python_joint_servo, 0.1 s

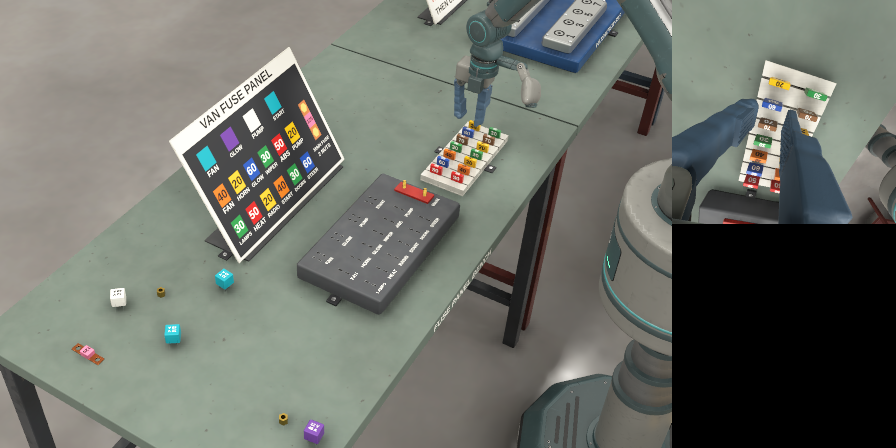R joints 34 45 99 1 37 -107, 503 -321 78, 0 1 -100, -95 30 0, 32. Torso joints 240. Base. Camera 385 1492 1346, 18 -72 -67, -97 -25 0
arm.servo_j([0.598, 0.782, 1.722, 0.009, 0.638, -1.875])
arm.gripper.move(0.032)
torso.move(0.240)
base.move(0.000, 0.000, 0.000)

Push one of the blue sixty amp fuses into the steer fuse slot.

arm.servo_j([0.600, 0.812, 1.720, -0.003, 0.602, -1.867])
